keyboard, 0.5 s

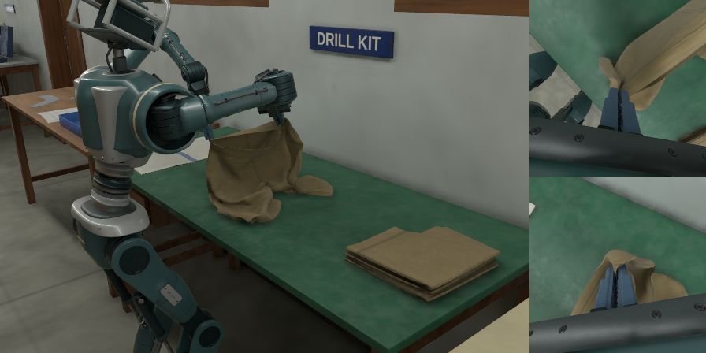R 37 487 1857, 21 80 56, 97 -10 -23, 4. L -198 480 1680, 16 99 1, 98 -16 -14, 3. Base. Camera 1519, -1 35 94, 100 4 0

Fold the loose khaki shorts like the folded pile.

R> a23 f41 w30 q2 x4 L> a22 f41 w32 j3 x2
